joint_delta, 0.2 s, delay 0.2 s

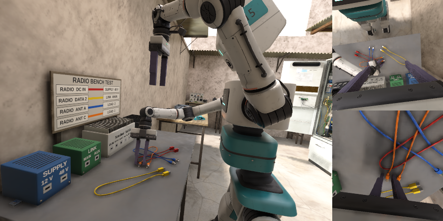R joints 65 11 -69 69 80 -78 -48, 510 51 16, -7 41 -91, -99 -17 0, 28. L joints 147 19 -119 77 142 -100 48, 425 118 410, 0 0 -100, 0 100 0, 128. Torso joints 383. Base. Camera 230 774 397, 22 -96 -14, -97 -24 8

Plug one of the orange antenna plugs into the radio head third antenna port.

R499506502507502501494472 B500500500
